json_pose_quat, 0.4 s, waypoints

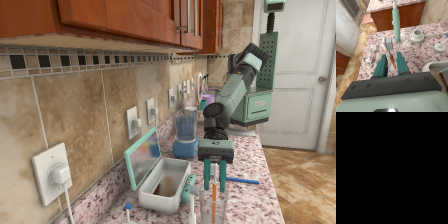R 608 497 114, 55 64 -54, 76 -65 0, 27. Camera 889 826 422, -42 -87 -26, -89 45 -4
{"arm": {"position": [0.608, 0.497, 0.114], "rotation": [0.200, -0.799, -0.365, -0.434], "gripper": 0.027}}

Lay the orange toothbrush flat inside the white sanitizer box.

{"arm": {"rotation": [0.200, -0.799, -0.365, -0.435], "gripper": 0.000}}
